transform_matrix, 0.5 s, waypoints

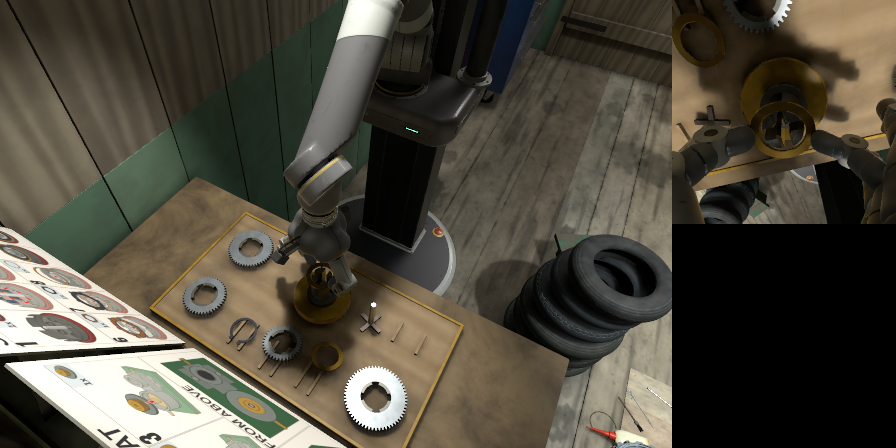R 591 101 111, 0 2 -100, -34 -94 -1, 50, tips 0 -38 163, 30 96 176, 0 35 164, -30 96 176. Camera 1004 364 861, -55 -31 -77, -51 86 2
matrix: 0.939 -0.344 -0.005 0.591 -0.344 -0.939 0.016 0.101 -0.010 -0.013 -1.000 0.111; gripper: 0.050; thumb: 0.000 -0.038 0.163; index: 0.030 0.096 0.176; middle: 0.000 0.035 0.164; ring: -0.030 0.096 0.176

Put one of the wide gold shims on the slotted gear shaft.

matrix: 0.939 -0.344 -0.003 0.592 -0.344 -0.939 0.016 0.101 -0.008 -0.014 -1.000 0.073; gripper: 0.035; thumb: 0.000 -0.024 0.157; index: 0.030 0.095 0.176; middle: 0.000 0.015 0.156; ring: -0.030 0.095 0.176
